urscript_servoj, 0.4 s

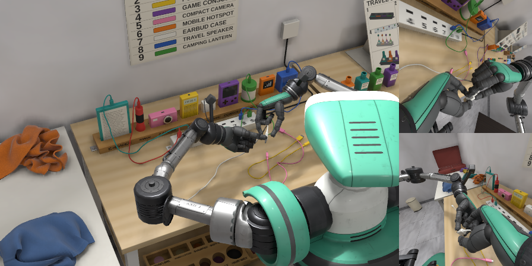R joints 76 41 -60 88 121 -72 -1, 479 -29 171, -60 41 -68, 56 83 1, 12, tips 14 28 124, 15 65 125, 7 44 74, -10 40 66, -22 39 59. L joints 89 47 -90 95 143 -51 54, 473 -12 158, -57 -82 -1, -56 38 73, 3, tips 16 -34 124, 16 -60 126, 7 -45 63, -10 -42 56, -22 -42 51. Torso joints 200. Base. Camera -596 688 1324, 67 -31 -67, -41 -91 1
servoj([1.3350, 0.7123, -1.0535, 1.5446, 2.1086, -1.2584, -0.0220]) # right
rq_move(224) # right
set_thumb([0.014, 0.028, 0.124]) # right
set_index([0.015, 0.065, 0.125]) # right
set_middle([0.007, 0.044, 0.074]) # right
set_ring([-0.010, 0.040, 0.066]) # right
set_little([-0.022, 0.039, 0.059]) # right
servoj([1.5605, 0.8233, -1.5685, 1.6508, 2.4995, -0.8910, 0.9365]) # left
rq_move(246) # left
set_thumb([0.016, -0.034, 0.124]) # left
set_index([0.016, -0.060, 0.126]) # left
set_middle([0.007, -0.045, 0.063]) # left
set_ring([-0.010, -0.042, 0.056]) # left
set_little([-0.022, -0.042, 0.051]) # left
set_torso([0.200])
set_base([0.000, 0.000, 0.0000])

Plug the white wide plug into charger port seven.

servoj([1.3305, 0.7128, -1.0548, 1.5501, 2.1056, -1.2525, -0.0218]) # right
set_thumb([0.015, 0.028, 0.124]) # right
set_index([0.015, 0.066, 0.125]) # right
set_middle([0.006, 0.043, 0.075]) # right
set_little([-0.021, 0.039, 0.059]) # right
rq_move(255) # left
set_thumb([0.017, -0.046, 0.120]) # left
set_index([0.017, -0.049, 0.121]) # left
set_middle([0.007, -0.045, 0.062]) # left
set_ring([-0.010, -0.042, 0.057]) # left
set_base([0.000, 0.000, -0.0001])
